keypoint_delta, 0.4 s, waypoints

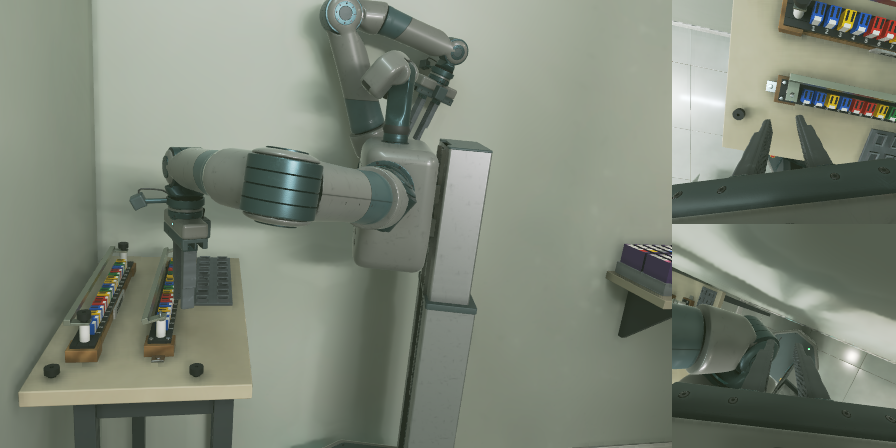R 239 129 1643, -32 94 8, 86 26 43, 30. L -261 431 998, 0 100 1, -52 -1 85, 38. Base. Camera 545, 2 25 97, 100 -9 0

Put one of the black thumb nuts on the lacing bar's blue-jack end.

R500500500 L548522417474501463527500533 B500500500
